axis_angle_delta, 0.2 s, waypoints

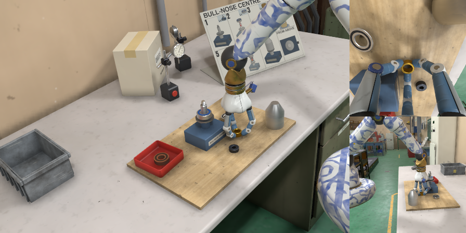R 494 -160 27, 0 0 -100, -64 76 0, 23, tips 0 -19 146, 17 10 147, -17 9 146. Base. Camera 190 803 736, 40 -75 -53, -91 -40 -12

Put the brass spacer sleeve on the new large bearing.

position: 0.0 0.0 1.6; gripper: 0.8; thumb: 0.0 1.0 -0.4; index: -1.4 -0.8 -0.7; middle: 1.3 -0.7 -0.6
base: 0.0 0.0 0.0
